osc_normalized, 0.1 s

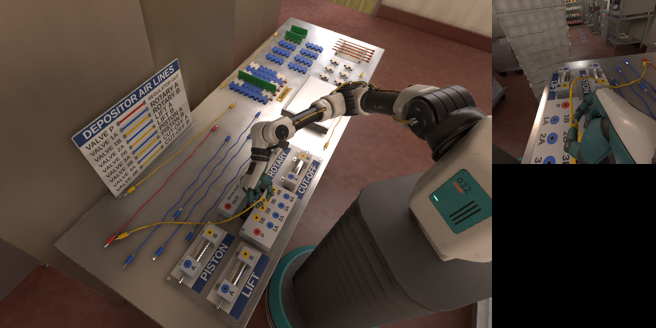R 339 -237 923, -28 62 -74, 90 43 2, 3, tips 18 34 106, 18 59 108, 7 45 63, -10 43 56, -22 41 51. Base. Camera 548 118 1688, -20 -55 -81, -96 25 7

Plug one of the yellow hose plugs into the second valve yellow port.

[0.004, -0.003, -0.021, -0.001, -0.031, 0.000, 1.00, 0.000, 0.000, 0.000, 0.000, 0.000, 0.000, 0.000, 0.000, 0.000, 0.000, 0.000, 0.000, 0.000, 0.000, 0.000, 0.000, 0.000, 0.000]
